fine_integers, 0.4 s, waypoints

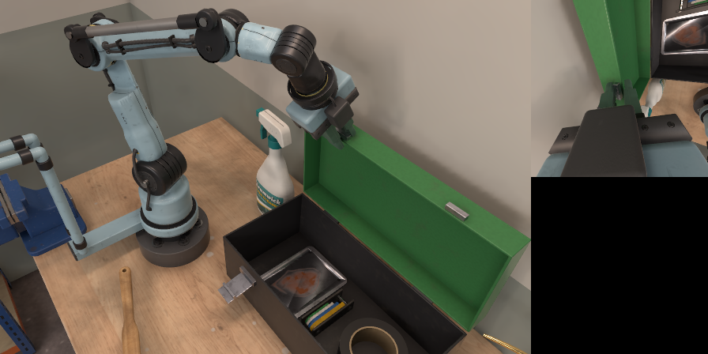R 241 233 332, 0 52 -85, 0 -85 -52, 19. Camera 640 -220 771, -60 44 -67, 60 80 0
24068,23299,33154,-25912,-36,45,1883

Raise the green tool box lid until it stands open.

24082,28565,32779,-28456,-58,1,1868
